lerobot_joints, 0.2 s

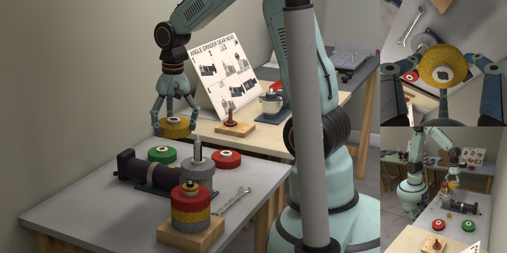R joints 9 5 114 2 52 -22, 392 -62 237, 2 1 -100, 98 19 2, 92, tips 0 -55 146, 46 26 146, -48 27 147. Torso joints 267. Base. Camera -313 1078 747, 46 -81 -36, -87 -49 -2
{"j1.pos": 9.5, "j2.pos": 4.9, "j3.pos": 114.2, "j4.pos": 2.5, "j5.pos": 51.7, "j6.pos": -21.6, "grip.pos": 65, "thumb_x.pos": 0.0, "thumb_y.pos": -54.7, "thumb_z.pos": 146.3, "index_x.pos": 46.2, "index_y.pos": 25.8, "index_z.pos": 146.3, "middle_x.pos": -47.9, "middle_y.pos": 26.9, "middle_z.pos": 146.5, "t1.pos": 267.1, "forward.pos": 0.0, "left.pos": 0.0, "turn_left.pos": 0.0}

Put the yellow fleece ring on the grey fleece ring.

{"j1.pos": 14.2, "j2.pos": 0.1, "j3.pos": 118.8, "j4.pos": 3.1, "j5.pos": 52.8, "j6.pos": -27.2, "grip.pos": 55, "thumb_x.pos": 0.0, "thumb_y.pos": -32.4, "thumb_z.pos": 143.4, "index_x.pos": 15.2, "index_y.pos": 9.5, "index_z.pos": 139.3, "middle_x.pos": -17.2, "middle_y.pos": 9.7, "middle_z.pos": 140.5, "t1.pos": 267.1, "forward.pos": -0.2, "left.pos": 0.2, "turn_left.pos": 0.0}
